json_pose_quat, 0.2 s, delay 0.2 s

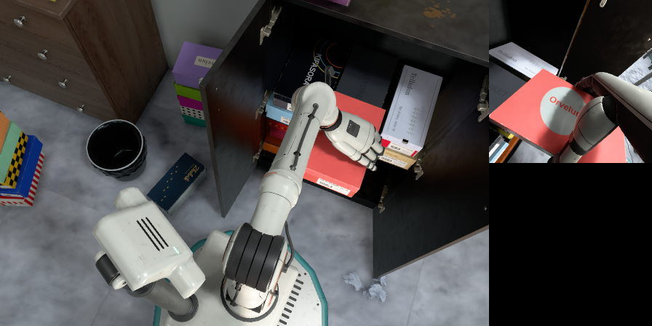R 545 -76 763, 18 8 -98, 11 -99 -6, 136, tips 22 -27 168, 30 158 171, 6 152 178, -17 151 173, -39 159 137. Base. Camera -66 -38 1871, 35 16 -92, 43 -90 0
{"arm": {"position": [0.545, -0.076, 0.763], "rotation": [0.034, -0.994, -0.051, -0.094], "gripper": 0.136, "thumb": [0.022, -0.027, 0.168], "index": [0.030, 0.158, 0.171], "middle": [0.006, 0.152, 0.178], "ring": [-0.017, 0.151, 0.173], "little": [-0.039, 0.159, 0.137]}, "base": [0.000, 0.000, 0.000]}

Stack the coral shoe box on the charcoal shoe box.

{"arm": {"position": [0.609, -0.073, 0.758], "rotation": [0.033, -0.993, -0.052, -0.101], "thumb": [0.017, -0.013, 0.171], "index": [0.030, 0.143, 0.176], "middle": [0.007, 0.139, 0.179], "ring": [-0.017, 0.140, 0.175]}}
